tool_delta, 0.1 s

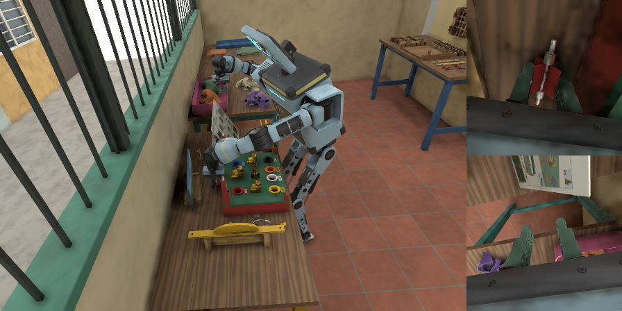R -135 767 1819, 1 100 0, -100 1 -4, 34. L -184 1049 1193, 0 100 -1, 100 0 -6, 30. Base. Camera 1065, -5 58 81, 100 8 0

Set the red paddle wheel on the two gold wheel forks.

R500500500 L500500474500500500471 B500500500
